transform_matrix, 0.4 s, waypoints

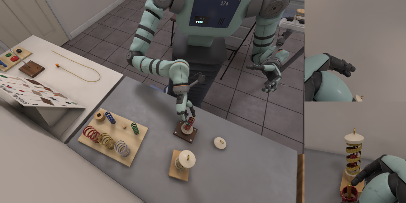R 535 -42 161, 31 61 -73, 90 -43 2, 19, tips 12 18 104, 13 62 105, 5 37 58. L 413 152 310, 39 -91 14, -92 -39 -1, 81, tips 13 10 103, 18 -89 104, 3 -89 105. Camera 784 -149 681, -51 -11 -85, -16 99 -3
right matrix: 0.307 0.901 0.308 0.535 0.666 -0.434 0.607 -0.042 0.680 0.019 -0.733 0.161; gripper: 0.019; thumb: 0.012 0.018 0.104; index: 0.013 0.062 0.105; middle: 0.005 0.037 0.058
left matrix: -0.063 -0.921 0.385 0.413 0.126 -0.390 -0.912 0.152 0.990 -0.009 0.141 0.310; gripper: 0.081; thumb: 0.013 0.010 0.103; index: 0.018 -0.089 0.104; middle: 0.003 -0.089 0.105

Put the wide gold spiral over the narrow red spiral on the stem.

right matrix: 0.313 0.896 0.315 0.526 0.664 -0.443 0.603 -0.070 0.680 0.020 -0.733 0.179; gripper: 0.025; thumb: 0.012 0.012 0.104; index: 0.013 0.067 0.105; middle: 0.005 0.037 0.062
left matrix: -0.061 -0.921 0.385 0.413 0.125 -0.390 -0.912 0.152 0.990 -0.008 0.139 0.310
